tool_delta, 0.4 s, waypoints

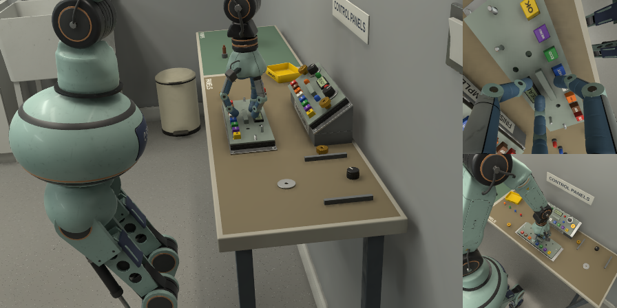R 7 497 1273, 0 100 0, -60 0 80, 33, tips 0 -22 146, 27 17 146, -17 10 146. Base. Camera 542, -3 43 90, 100 7 0

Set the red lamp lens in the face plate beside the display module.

R443550472500500511508t500494500i499498500m494504500 B500500500
